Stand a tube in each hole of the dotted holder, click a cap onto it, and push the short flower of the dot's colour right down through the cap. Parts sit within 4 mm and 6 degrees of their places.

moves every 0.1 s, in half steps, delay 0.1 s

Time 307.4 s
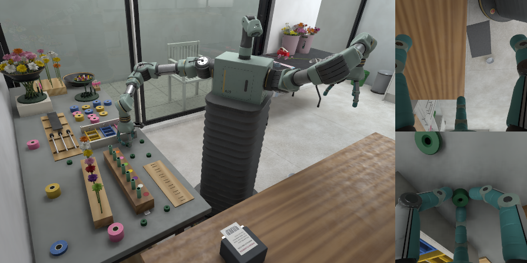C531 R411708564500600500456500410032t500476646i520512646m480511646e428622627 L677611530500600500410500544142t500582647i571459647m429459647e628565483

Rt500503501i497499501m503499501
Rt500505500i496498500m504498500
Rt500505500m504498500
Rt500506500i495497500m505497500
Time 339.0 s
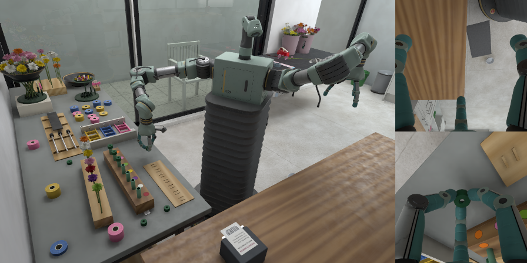C531 R444694540500600500441500419019t500484646i515510646m485508646e426622606 L677611530500600500410500544142t500582647i571459647m429459647e628565483

R501356501
R501366501
R501390501
R501420501
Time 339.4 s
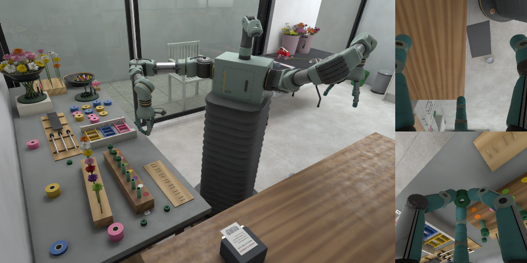C531 R444670540499600500441500419019t500484646i516510646m485509646e425611607 L677611530500600500410500544142t500582647i571459647m429459647e628565483

R501456501
R500480500
hold
hold
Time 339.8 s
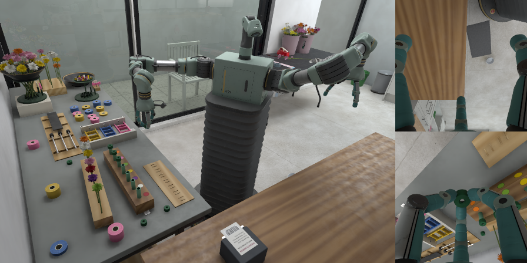C531 R444662540500600500441500419019t500484646i516510646m485509646e425606607 L677611530500600500410500544142t500582647i571459647m429459647e628565483

hold
B501500501
B506495506
B516488515
B529479526
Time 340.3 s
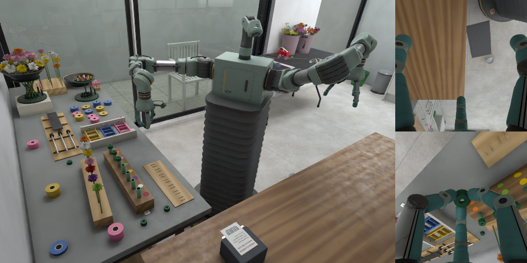C531 R444662539499600500441500419019t500484646i516510646m485509646e425606606 L677611530500600500410500544142t500582647i571459647m429459647e628565483

B541471536
B549465543
B554463547
B554463548
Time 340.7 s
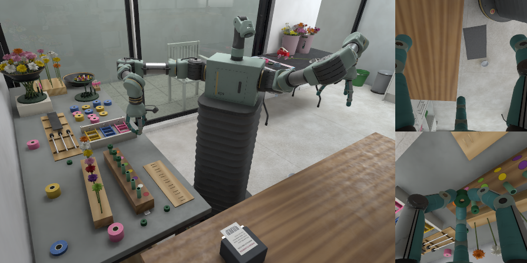C531 R435662519499600500449500414019t500484646i516510646m485509646e409606584 L667611532500600500407500536142t500582647i571459647m429459647e622565480

R507494504 B550465545
Rt500522487i470481476m531485478 B543470540
B533477531
B522485520
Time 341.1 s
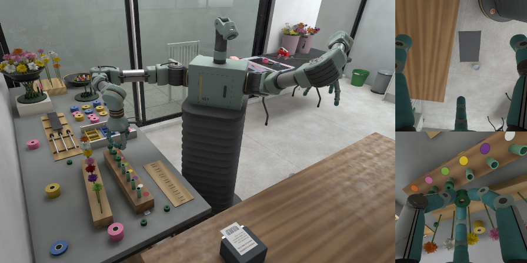C531 R423663490500600501460501408019t500484646i516510646m485509646e390606552 L652611531500600500403500524142t500582647i571459647m429459647e616565476

hold
hold
hold
Ri469483477m529483478
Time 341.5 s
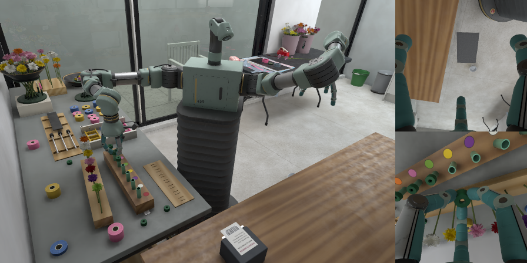C531 R421663482500600501463500407019t500484646i516509646m486510646e386606543 L649611531500600500402500520142t500582647i571459647m429459647e615565474

hold
hold
hold
Ri469482476m530484478
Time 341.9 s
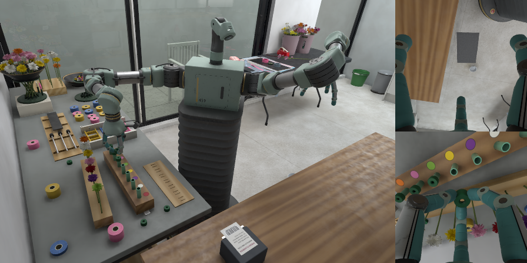C531 R422662483499600500463500407019t500484646i516510646m485509646e386606543 L650611531500600500402500520142t500582647i571459647m429459647e614565474

hold
hold
hold
hold
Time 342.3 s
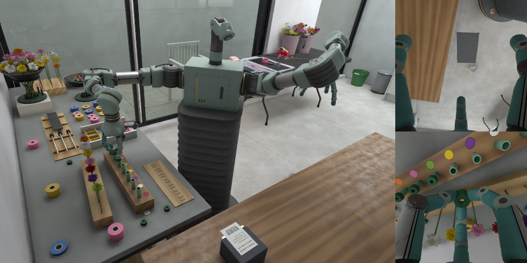C531 R422662483499600500463500407019t500484646i516510646m485509646e386606543 L649611531500600500402500520142t500582647i571459647m429459647e614565474

R500492503500496500500
R502490507500490500500
R506502514500476500500
R509526522500462500500
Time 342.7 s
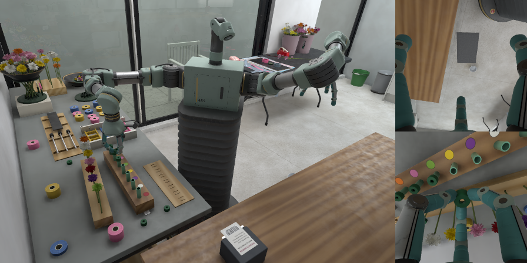C531 R422662483499600500465500406019t500484646i516510646m485509646e386606543 L649611531500600500402500520142t500582647i571459647m429459647e614565474

R513548528500446500500
R513558528499440499500
R508558521499450499500
R505550513499468499500
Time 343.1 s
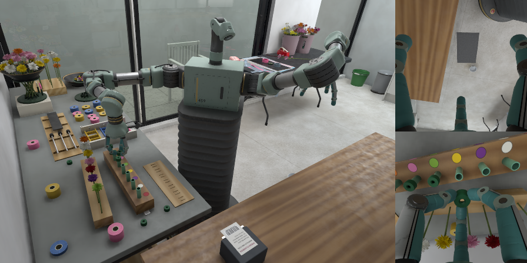C531 R424668486499600500492500400019t500484646i516510646m485509646e386610545 L650611531500600500402500520142t500582647i571459647m429459647e614565474

R502530504500486500500
hold
hold
R500498503500500500500
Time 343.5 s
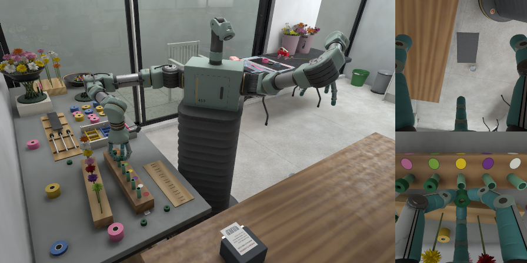C531 R424675488500600500506500400019t500484646i516510646m485509646e385613546 L649611531500600500402500520142t500582647i571459647m429459647e614565474

hold
hold
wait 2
R500520503499500499500
R499540504496500496500t500521488i468483476
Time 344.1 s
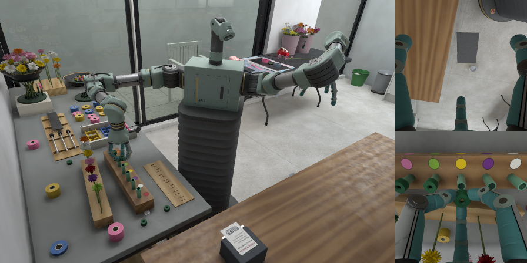C531 R424675488500600500506500400019t500484646i516510646m485509646e385613546 L649611531500600500402500520142t500582647i571459647m429459647e614565474

R499546504
R499534504
R501520501
R501514501
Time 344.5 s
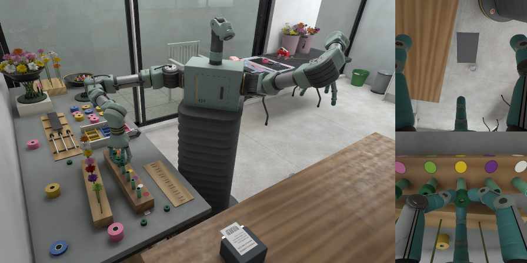C531 R424682488502600498506498400019t500484646i515510646m485509646e385617548 L649611531500600500402500520142t500582647i571459647m429459647e614565474

R501512501
R501510501i469481475m531485478
R501508501
hold
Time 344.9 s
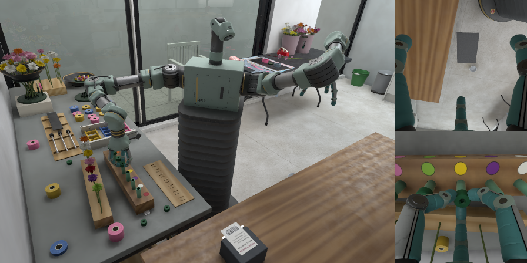C531 R424685488502600498506498400019t500484646i515510646m485509646e385618548 L649611531500600500402500520142t500582647i571459647m429459647e614565474

R500500503
hold
hold
hold
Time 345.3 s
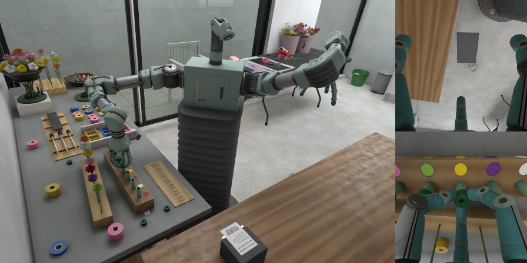C531 R424685488502600498506498400019t500484646i516509646m485509646e386618548 L649611531500600500402500520142t500582647i571459647m429459647e614565474

R500510503t500525485i464481470m534482472
R500522503t500528483i462479466m537481469
R501530501t500528482i461479465m538481468
R500534503i462479466
R499534501t500530480i464478469m536478469
